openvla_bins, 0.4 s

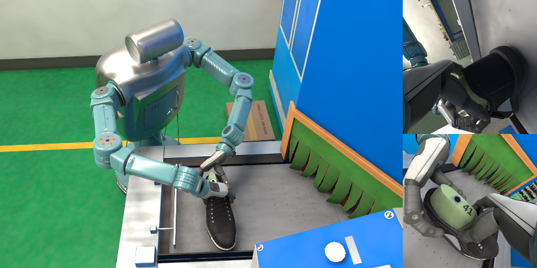R 51 240 1204, -1 63 78, 99 -11 11, 53, tips 16 18 124, 21 83 126, 5 88 125. L 41 201 1236, 12 92 -36, 99 -10 6, 96, tips 15 12 123, 21 -101 125, 4 -101 125. Camera 1135, -3 -69 -73

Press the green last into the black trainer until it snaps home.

128 128 128 128 128 128 100 128 128 128 128 128 128 128 128 128 128 128 128 128 128 128 248 128 124 129 128 128 128 128 128 128
